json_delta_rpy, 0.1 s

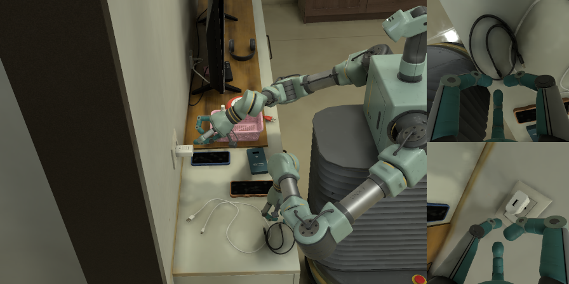R 667 -106 208, 81 9 -58, 57 6 82, 9, tips 0 1 146, 16 9 108, -16 9 108. L 390 122 48, 0 0 -100, 98 19 0, 22, tips 0 19 133, 17 -9 132, -17 -9 132. Base. Camera 507 1217 1280, 6 -77 -63, -100 -2 -7

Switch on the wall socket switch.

{"right": {"position": {"x": 11.2, "y": 2.7, "z": -2.4}}}
